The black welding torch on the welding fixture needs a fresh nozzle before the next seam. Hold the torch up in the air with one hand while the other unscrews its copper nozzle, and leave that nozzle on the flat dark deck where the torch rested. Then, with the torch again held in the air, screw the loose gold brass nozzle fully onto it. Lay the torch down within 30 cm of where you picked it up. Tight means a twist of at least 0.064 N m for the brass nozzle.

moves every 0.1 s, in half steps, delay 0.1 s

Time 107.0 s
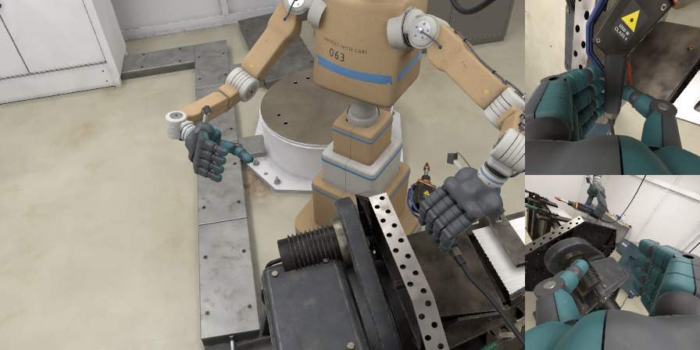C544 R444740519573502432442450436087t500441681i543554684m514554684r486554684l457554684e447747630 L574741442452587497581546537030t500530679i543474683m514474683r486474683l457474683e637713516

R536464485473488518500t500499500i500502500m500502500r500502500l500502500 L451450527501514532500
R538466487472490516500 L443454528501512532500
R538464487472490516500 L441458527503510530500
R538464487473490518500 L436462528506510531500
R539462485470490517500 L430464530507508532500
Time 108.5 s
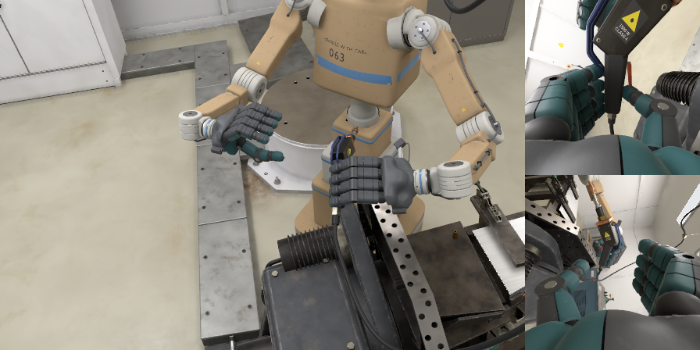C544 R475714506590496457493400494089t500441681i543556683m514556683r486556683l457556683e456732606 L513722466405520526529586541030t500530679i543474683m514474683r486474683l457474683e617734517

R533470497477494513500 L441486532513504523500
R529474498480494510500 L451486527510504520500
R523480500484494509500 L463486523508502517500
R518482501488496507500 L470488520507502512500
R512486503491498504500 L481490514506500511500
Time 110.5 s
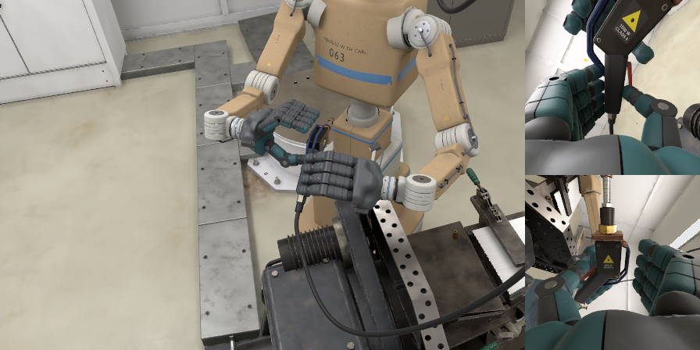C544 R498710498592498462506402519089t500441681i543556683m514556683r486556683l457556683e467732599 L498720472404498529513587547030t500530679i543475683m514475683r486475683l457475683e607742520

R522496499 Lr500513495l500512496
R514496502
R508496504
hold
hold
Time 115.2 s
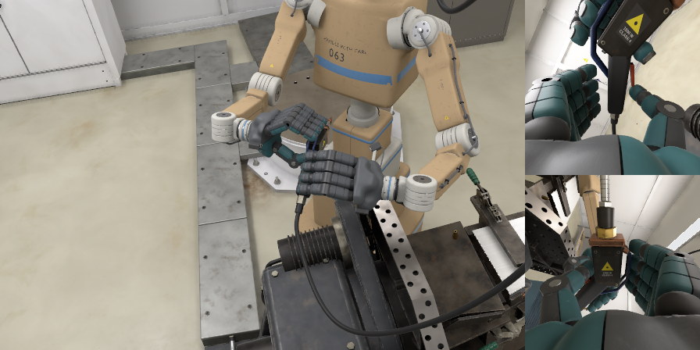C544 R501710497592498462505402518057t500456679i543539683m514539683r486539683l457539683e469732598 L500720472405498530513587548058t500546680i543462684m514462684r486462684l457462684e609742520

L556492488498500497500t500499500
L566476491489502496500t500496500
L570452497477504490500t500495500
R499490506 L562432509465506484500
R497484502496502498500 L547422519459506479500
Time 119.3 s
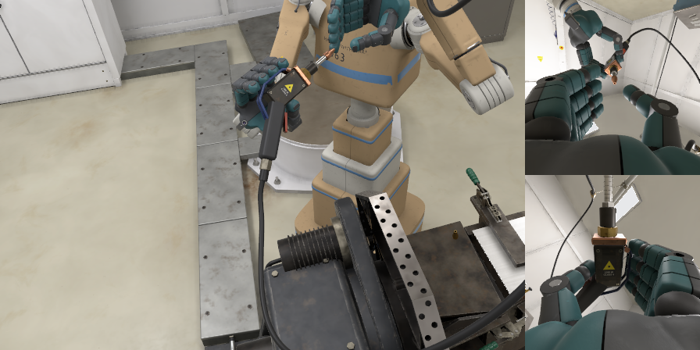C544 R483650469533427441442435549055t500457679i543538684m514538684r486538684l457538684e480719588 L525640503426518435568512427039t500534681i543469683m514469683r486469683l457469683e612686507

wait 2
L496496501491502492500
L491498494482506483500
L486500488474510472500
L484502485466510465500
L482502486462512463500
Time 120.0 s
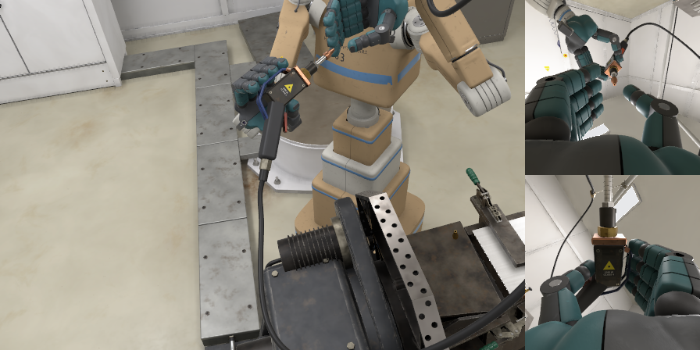C544 R483650469533427440442435549055t500457679i543538684m514538684r486538684l457538684e480719588 L522640500426520436564490424039t500534681i543469683m514469683r486469683l457469683e608689506

L482502486461512462500
L485500486459512463500
L486500491461512465500
L486500491461512465500
L487500492461512465500t500497500i500502500m500502500r500502500l500502500
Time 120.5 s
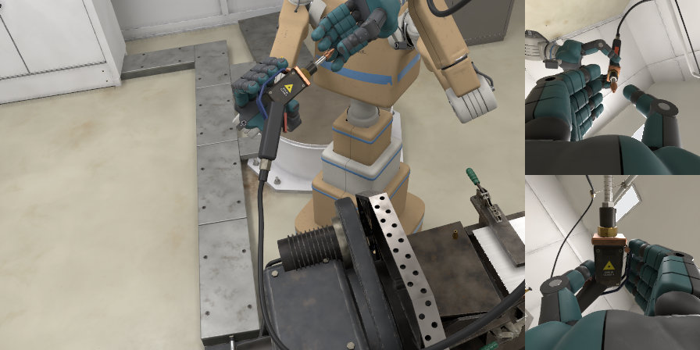C544 R483650469533427440442435549055t500457679i543538684m514538684r486538684l457538684e480719588 L518642495426522437543442430039t500534681i543469683m514469683r486469683l457469683e601692505

L487500492459512463500t500495500i500504500m500504500r500504500l500504500
L488500494459512466500t500495500
L490500497459512466500t500495500i500504500m500504500r500504500l500504500
L493498500459512466500t500495500i500504500m500504500r500504500l500504500
L497496502463512468500i500504500m500504500r500504500l500504500
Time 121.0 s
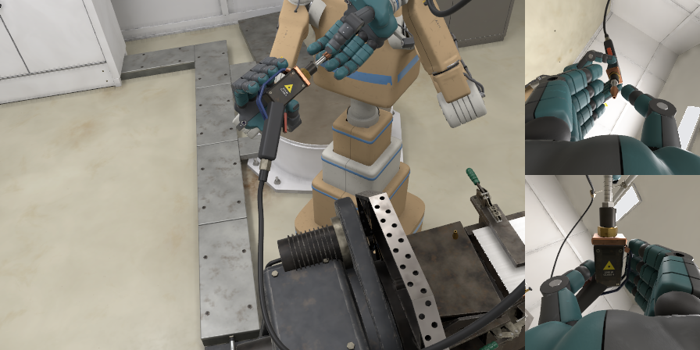C544 R483650469533427440442435549055t500457679i543538684m514538684r486538684l457538684e480719588 L514643492426522437510410457030t500529680i543473683m514473683r486473683l457473683e597695505

L498496504467510473500t500497499i500501500m500501500r500501500l500501500
L501496504474508479500t500499500i500501500m500501500r500501500l500501500
L501496504481506484500t500497499
Lt500494499i500502500m500502500r500502500l500502500
L499496506498500497500t500496500i500504500m500504500r500504500l500504500
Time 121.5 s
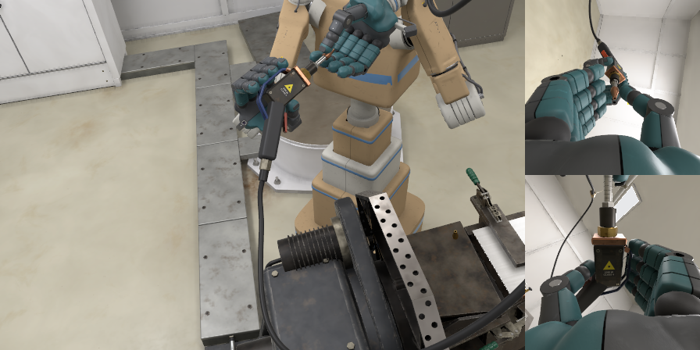C544 R483650469533427440442435549055t500457679i543538684m514538684r486538684l457538684e480719588 L514643492426522437487403481024t500526680i543476683m514476683r486476683l457476683e598695505

Lt500496500
Lt500502500i500504500m500504500r500504500l500504500
Li500504500m500504500r500504500l500504500
Lt500503500i500504500m500504500r500504500l500504500
Li500504500m500504500r500504500l500504500
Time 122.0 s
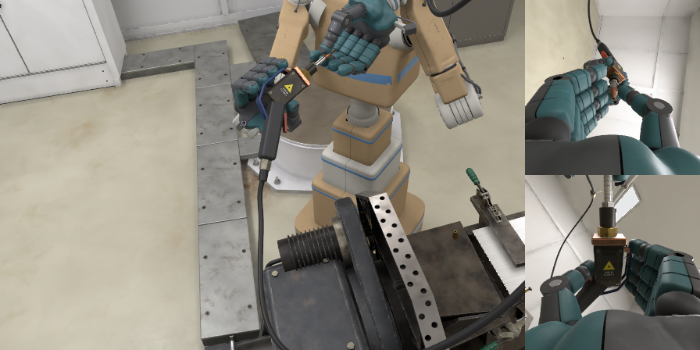C544 R483650469533427441442435549055t500457679i543538684m514538684r486538684l457538684e480719588 L514643492426523436487403481018t500525680i543481683m514481683r486481683l457481683e597695505

Li500504500m500504500r500504500l500504500
Li500504500m500504500r500504500l500504500
Li500504500m500504500r500504500l500504500
Li500504500m500504500r500504500l500504500
Li500504500m500504500r500504500l500504500
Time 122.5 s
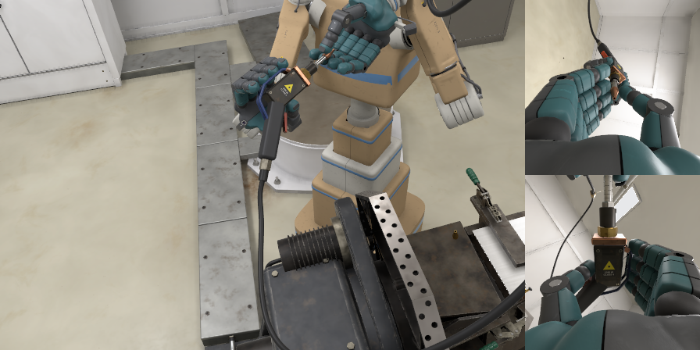C544 R483650469533427441442435549055t500457679i543538684m514538684r486538684l457538684e480719588 L514643492426523436487403481013t500526680i543487683m514487683r486487683l457487683e597695505

Li500504500m500504500r500504500l500504500
Li500504500m500504500r500504500l500504500
Lt500497499i500499500m500499500r500499500l500499500
Lt500492498i500501499m500501499r500501499l500501499
Lt500487496i500503498m500503498r500503498l500503498
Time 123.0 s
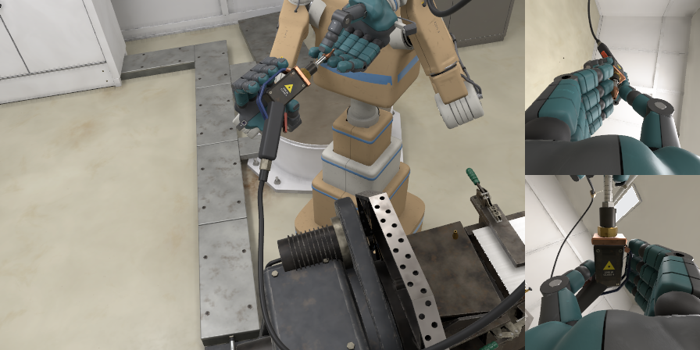C544 R483650469533427441442435549055t500457679i543538684m514538684r486538684l457538684e480719588 L514643492426523436487403481009t500525680i543490683m514490683r486490683l457490683e597695505

hold
hold
R503492510494500499500 Lm500504499r500504499
hold
hold
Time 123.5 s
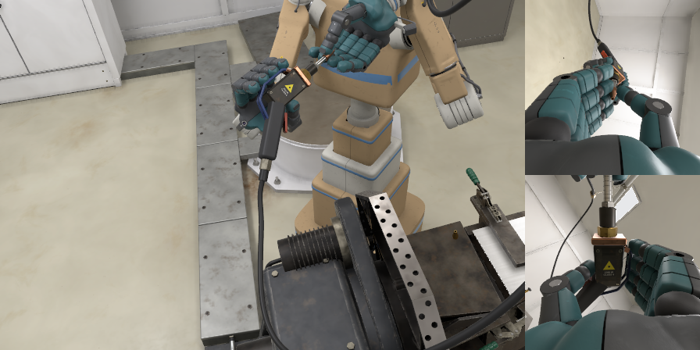C544 R483650469533426441442435549055t500457679i543538684m514538684r486538684l457538684e480719588 L514643492426523437487403481004t500521679i543491682m514491682r486491682l457491682e596695505

R506490511t500528494m500487496r500487496 L500494507516496515500i500503499l500503499
L500494507537488532500
L502494506556482551500
L500494507571478564500
L499494506579476568500
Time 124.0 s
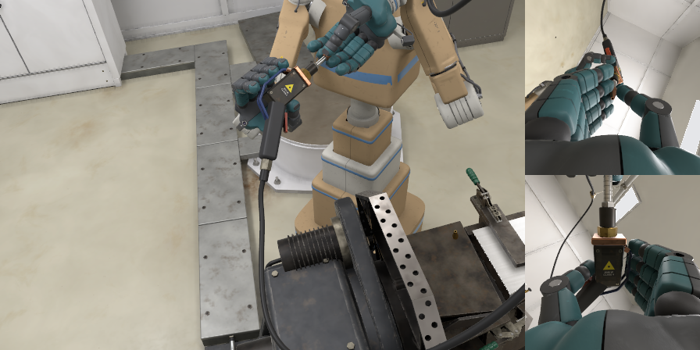C544 R483650469533426441442435549055t500457679i543538683m514538683r486538683l457538683e480719588 L514643492426522437523420445003t500521679i543492682m514492682r486492682l457492682e597695505

L499494506582476571500
L500496507580476570500
L502496506580476570500
L502494506580474570500
L502496506580474570500
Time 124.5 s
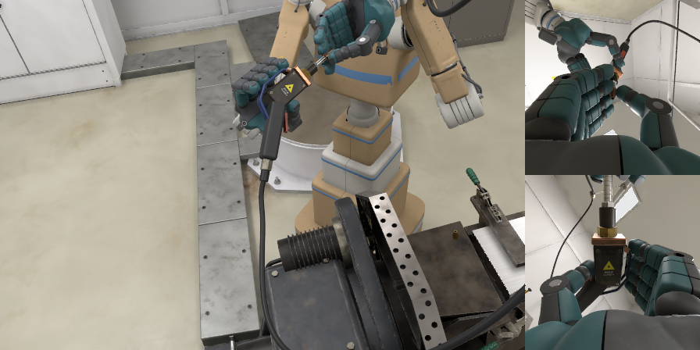C544 R483650469533426441442435549055t500457679i543538683m514538683r486538683l457538683e480719588 L514643492426522437566509426003t500520679i543492682m514492682r486492682l457492682e597695505

L499496506580476570500
L501496504579476568500
L502496506580476570500
L502496506580476570500
L502496506580476570500
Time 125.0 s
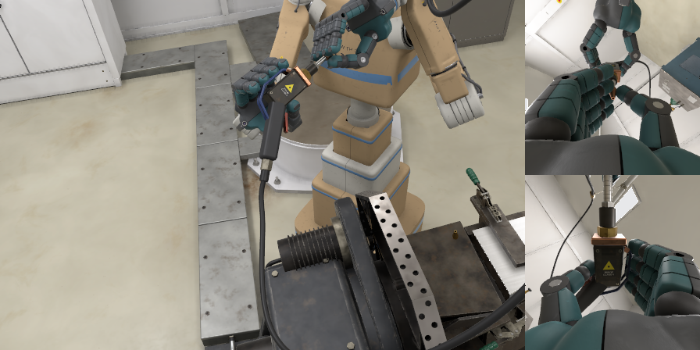C544 R483650469533426441442435549055t500457679i543538683m514538683r486538683l457538683e480719588 L514643492426522437543588481003t500521679i543492682m514492682r486492682l457492682e597695505

L500496507580476570500
L500496507582476568500
R503490510 L499496506582476568500
L501496504580474570500
L500496507580474570500
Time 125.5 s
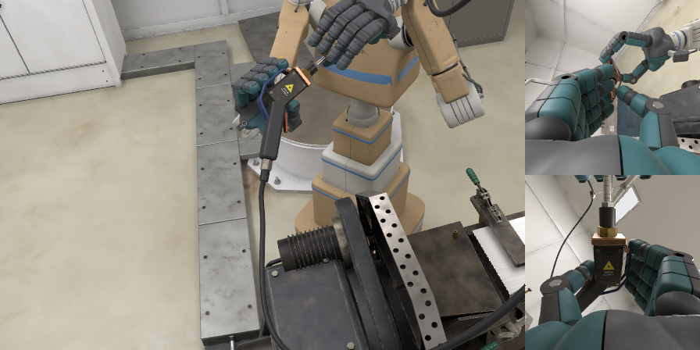C544 R483650469533426441442435549055t500457679i543538683m514538683r486538683l457538683e480719588 L514643492426522437477580555003t500521679i543492682m514492682r486492682l457492682e597695505

L500496507580476570500
L500496507579476568500
L502496506574478564500
L500496507565482556500
L500496507550486543500
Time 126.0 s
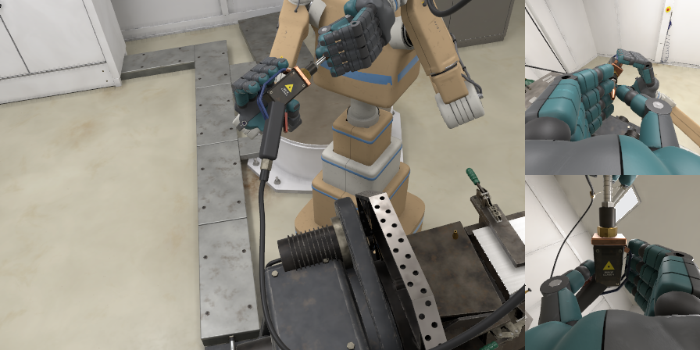C544 R483650469533426441442435549055t500457679i543538683m514538683r486538683l457538683e480719588 L514643492426522437435499576003t500521679i543492682m514492682r486492682l457492682e597695505

L502496506536488531500
L500496507519494516500
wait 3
Lt500496499i500502499m500502499r500502499l500502499
Lt500499500i500501500m500501500r500501500l500501500
L501496504500500500500t500501500i500499500m500499500r500499500l500499500
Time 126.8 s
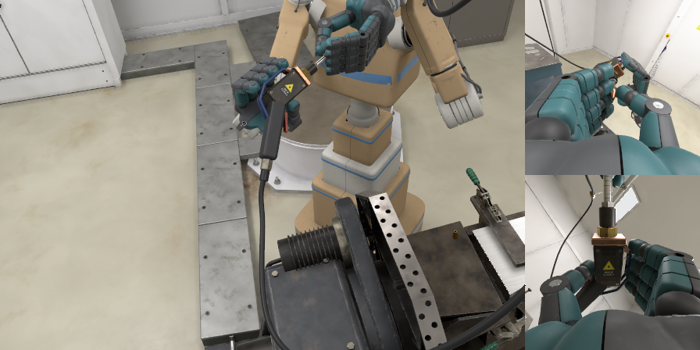C544 R483650469533426441442435549055t500457679i543538683m514538683r486538683l457538683e480719588 L514643492426522436433477570005t500522679i543491683m514491683r486491683l457491683e597695505

Lt500502500i500498500m500498500r500498500l500498500
Lt500502500i500497500m500497500r500497500l500497500
L500496507t500503500i500497500m500497500r500497500l500497500
Lt500504500i500496500m500495500r500495500l500496500
Lt500502500m500495500r500495500
Lt500500499
Lt500497500r500499500
L501496504491504492500t500496500
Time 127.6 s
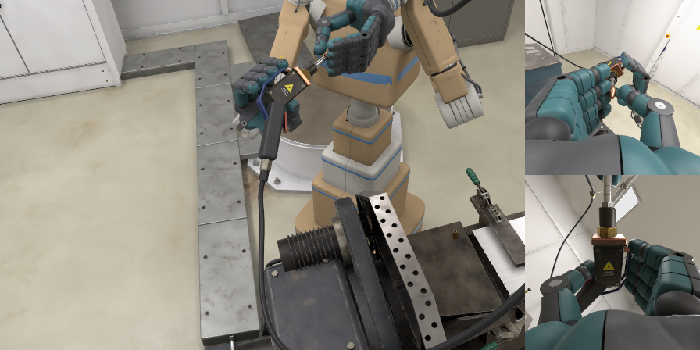C544 R483650469533426441442435549055t500457679i543538683m514538683r486538683l457538683e480719588 L514643492426522437433477570013t500524679i543485683m514485683r486485683l457485683e597695505

L501496504473508478500t500497500
L501496504453514461500
L499496506435520444500m500499500
L499494506425524434500
L499494506420526430500m500500499
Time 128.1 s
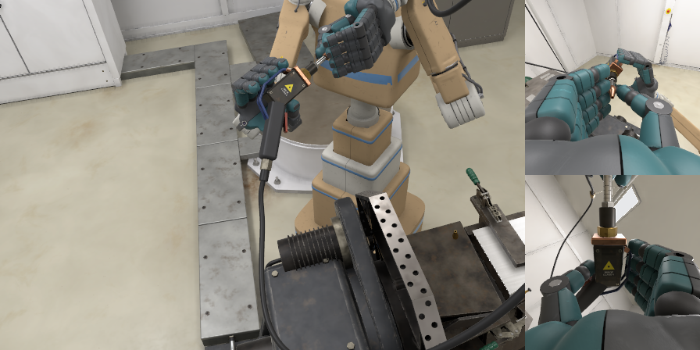C544 R483650469533426441442435549055t500457679i543538683m514538683r486538683l457538683e480719588 L514643492426522437444531577010t500522679i543485683m514485683r486485683l457485683e597695505

L499496506420524430500
L501496504418524432500
L499496506418526432500m500501500
L502496506420526430500
L502496506420524430500
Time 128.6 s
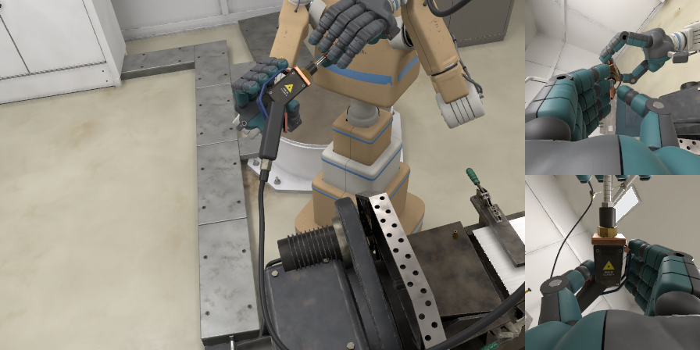C544 R483650469533426441442435549055t500457679i543538683m514538683r486538683l457538683e480719588 L514643492425522437503595530010t500522679i543486683m514486683r486486683l457486683e598695505

L499496506420524430500
L499496506420524430500
L499494506420524430500
L501496504420524430500
L501496504420526430500
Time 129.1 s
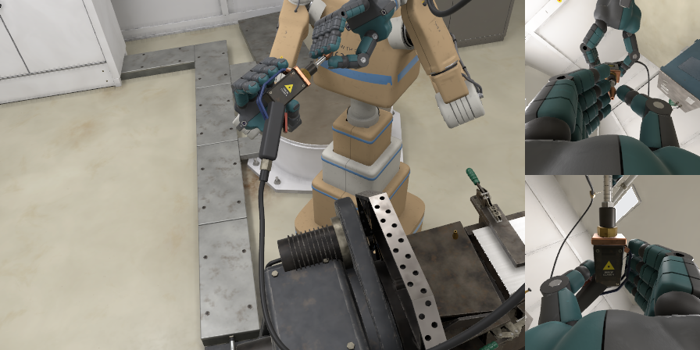C544 R483650469533426441442435549055t500457679i543538683m514538683r486538683l457538683e480719588 L514643492426522437560566453010t500522679i543486683m514486683r486486683l457486683e597695505

R506492511496502501500 L501496504420526430500r500501500
L501496504421524432500
L499496506418524432500
L498494507418524432500
L499496506420524430500r500500499
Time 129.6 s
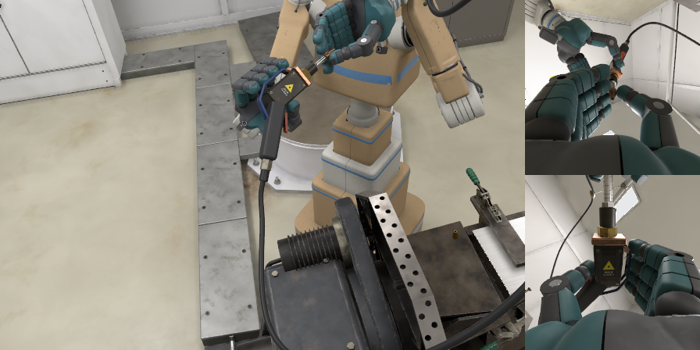C544 R483650469533426441442435549055t500457679i543538683m514538683r486538683l457538683e480719588 L514643492426522437556470423010t500522679i543486683m514486683r486486683l457486683e597695505

L500496507420524430500r500499500
L500496507423524435500t500499499r500499500
Rt500527495m500487496r500487496 L501496504430522440500r500499500
L501496504441518449500r500499500
L499496506457512463500t500499500r500499500
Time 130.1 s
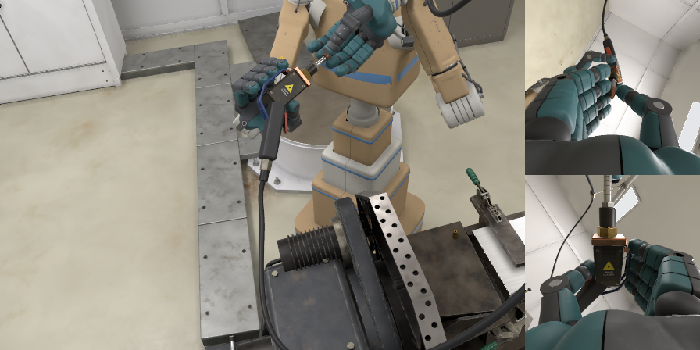C544 R483650469533426441442435549055t500457679i543538683m514538683r486538683l457538683e480719588 L514643492426522437502407464009t500521678i543486683m514486683r486486683l457486683e597695505

L499496506472508476500t500504502i500503501m500503501r500503501l500503501
L499496506
hold
L499496506500500500500i500505500m500499500r500505500l500505500
Lt500499500i500500499m500500499r500500499l500500499
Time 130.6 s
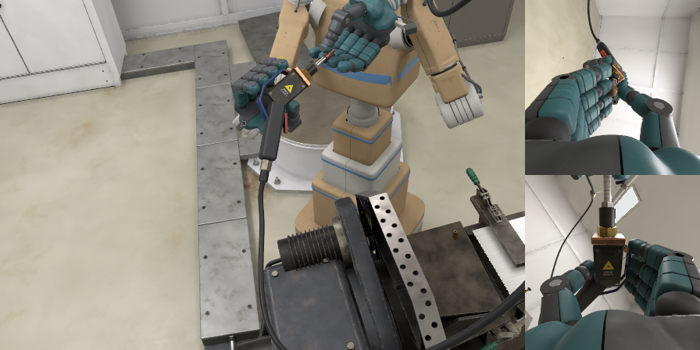C544 R483650469533426441442435549055t500456680i543537683m514537683r486537683l457537683e480719588 L514643492426522437487403481010t500524680i543489684m514489684r486489684l457489684e597695505

Lt500496499i500501499m500501499r500501499l500501499
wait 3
Lm500501500
hold
hold
L501494504516496515500
L502494503537488532500
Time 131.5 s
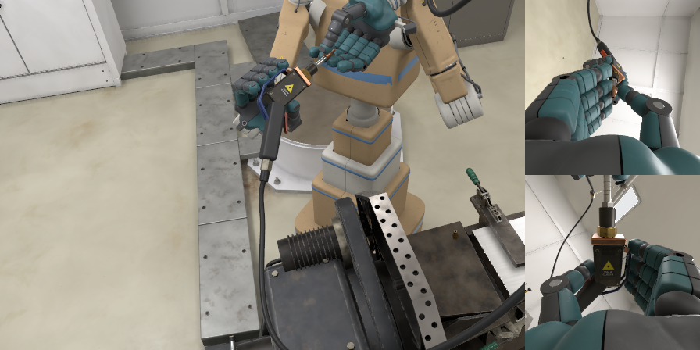C544 R483650469533426441442435549055t500456680i543537683m514537683r486537683l457537683e480719588 L514643492426522437491403476008t500523680i543489683m514489683r486489683l457489683e597695505

L504494502557482549500t500497499
L502494503573478563500t500496499i500501500m500502500r500501500l500501500
L501496504579476568500t500496499i500502500r500502500l500502500
L501496504579476568500t500495498m500503499r500503499
L499496506579476568500t500494498i500502499l500502499
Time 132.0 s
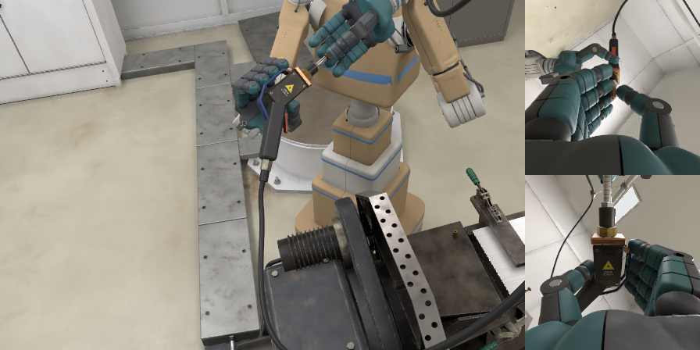C544 R483650469533426441442435549055t500456680i543537683m514537683r486537683l457537683e480719588 L515642491426523437547450427006t500521679i543490683m514490683r486490683l457490683e598694505

L501496504580474570500i500503499m500503499l500503499
R504490512 L500496507580474570500t500494498r500503499
L500496507580476570500t500493498m500504499r500504499
L502494506580476570500
L501496504580476570500i500503499l500503499
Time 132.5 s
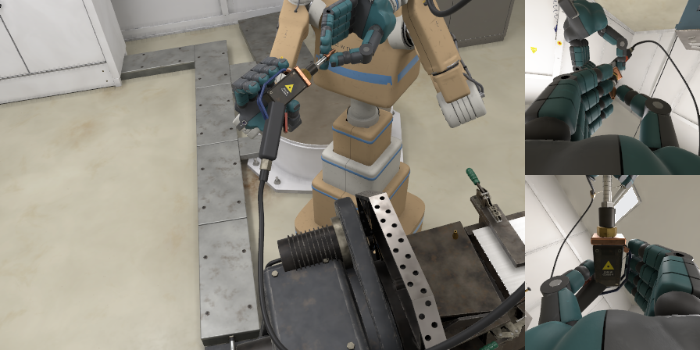C544 R483650469533426441442435549055t500456680i543537683m514537683r486537683l457537683e480719588 L515642492426522437565548441004t500521679i543491683m514491683r486491683l457491683e598694505

L501496504579476568500
L499496506579476568500
L500496507579474568500
L500496507580474570500
L499496506580476570500
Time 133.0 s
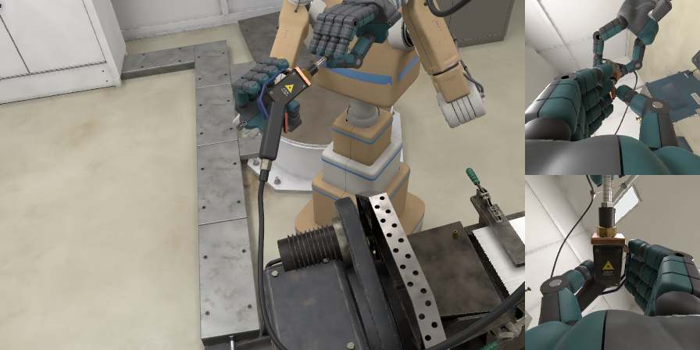C544 R483650469533426441442435549055t500456680i543537683m514537683r486537683l457537683e480719588 L514642492426522437518598512004t500521679i543491683m514491683r486491683l457491683e597695505

L501496504580476570500
L502496506580476570500
L500496507580476570500
L500496507580476570500
L499496506578476566500
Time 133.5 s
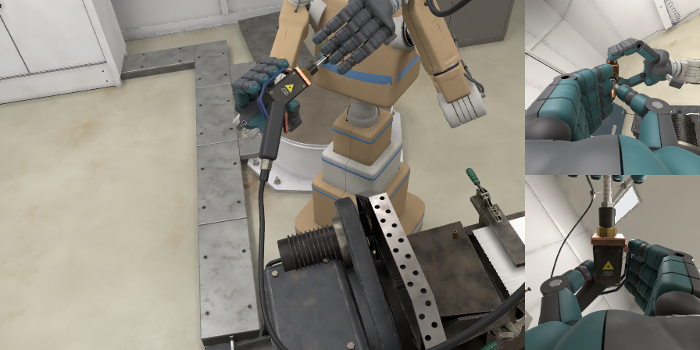C544 R483650469533426441442435549055t500456680i543537683m514537683r486537683l457537683e480719588 L515642492426522437453550573004t500521679i543491683m514491683r486491683l457491683e598695505

L499496506573478563500
L499496506565480556500
L502496506551484544500
L502496506536490531500
L499496506519494516500
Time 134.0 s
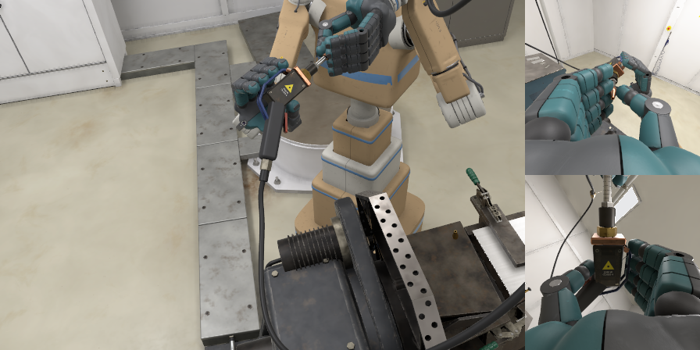C544 R483650469533426441442435549055t500456680i543537683m514537683r486537683l457537683e480719588 L515642492426522437433480572004t500521679i543491683m514491683r486491683l457491683e598695505

hold
L499496506500500500500t500495498m500503499
Lt500496499i500502500m500502500l500502500
hold
Lt500497499r500503499
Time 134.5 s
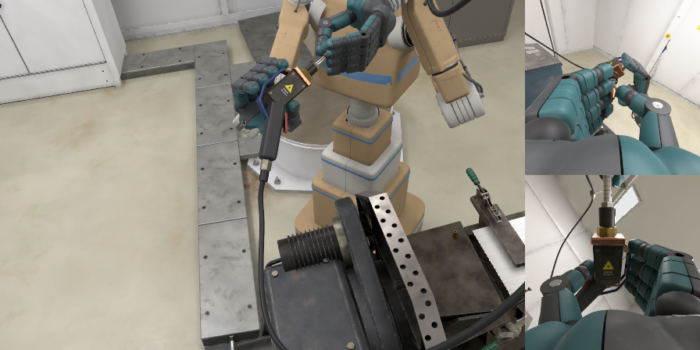C544 R483650469533426441442435549055t500456680i543537683m514537683r486537683l457537683e480719588 L515642492426522436433477570004t500521680i543491683m514491683r486491683l457491683e598695505

Lt500499499i500501499m500501499r500501499l500501499
Lt500500499i500499500m500499500r500499500l500499500
Lt500501500i500498500m500498500r500498500l500498500
Lt500502500i500498500m500498500r500498500l500498500
Lt500503500i500497500m500497500r500497500l500497500
Lt500506500i500493500m500492500r500492500l500493500
Li500490500m500488500r500488500l500490500
Lt500503501m500489500r500490500
Lt500500501m500494500r500495500
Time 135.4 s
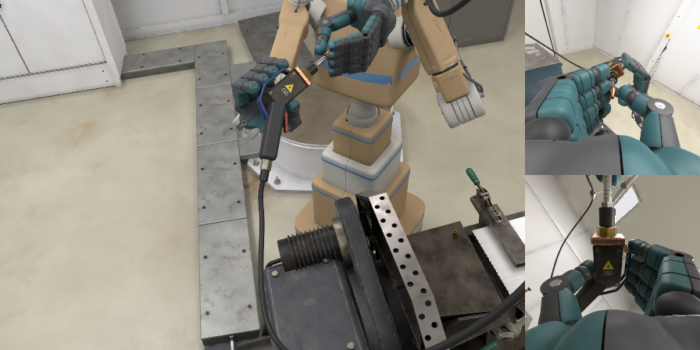C544 R483650469533426441442435549055t500456680i543537683m514537683r486537683l457537683e480719588 L515642492426522437433477570019t500527680i543481683m514481683r486481683l457481683e598695505

L499494506496502498500t500498501m500498500
L499494506482506486500
L501496504465510471500
L501496504444518452500t500499500
L500496507427522437500
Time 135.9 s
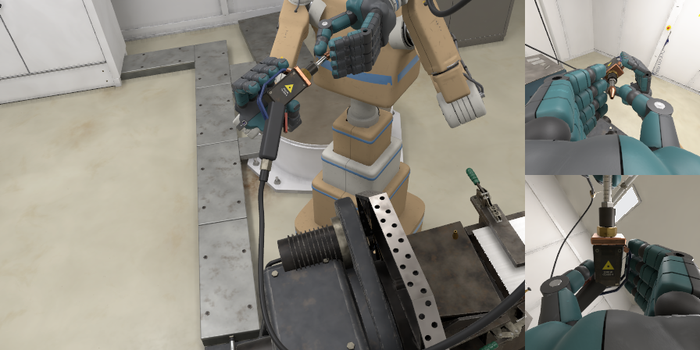C544 R483650469533426441442435549055t500456680i543537683m514537683r486537683l457537683e480719588 L515642492426522437435502576021t500525681i543478683m514478683r486478683l457478683e598695505

L500496507421524432500
L499496506420524430500
L501496504420524430500
L501496504420526430500
L501496504420526430500
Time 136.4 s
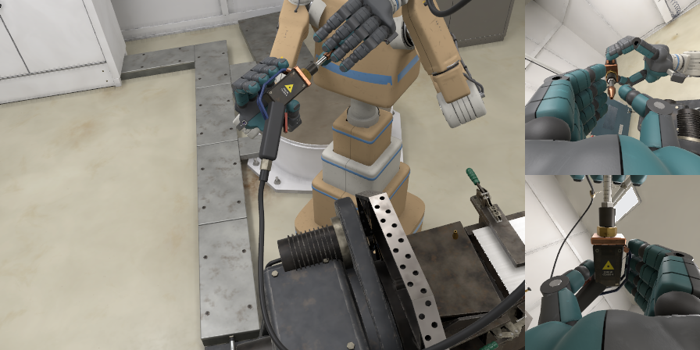C544 R483650469533426441442435549055t500456680i543537683m514537683r486537683l457537683e480719588 L515642492426522437482584550021t500525681i543478683m514478683r486478683l457478683e599694505

L501496504420524430500
L499496506420524430500
L499496506420524430500
L499496506420526430500
L502494506421524432500
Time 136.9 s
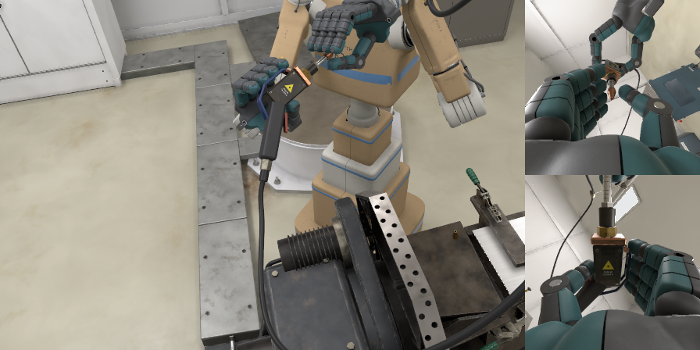C544 R483650469533426441442435549055t500456680i543537683m514537683r486537683l457537683e480719588 L515643492426523437547584474021t500525681i543478683m514478683r486478683l457478683e598694505

L502494506418524432500
L499496506418526432500
L499496506420524430500
L501496504420524430500
L499496506420524430500
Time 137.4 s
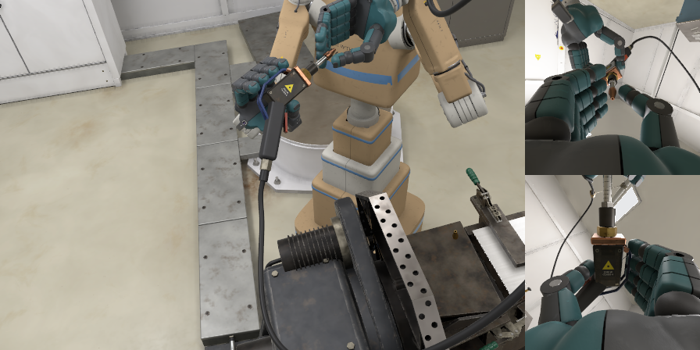C544 R483650469533426441442435549055t500456680i543537683m514537683r486537683l457537683e480719588 L515642492426522437565500424021t500525681i543478683m514478683r486478683l457478683e598694505

L501496504420524430500
L501494504420524430500
L501496504421524432500
L499496506426524438500
L499496506433520445500
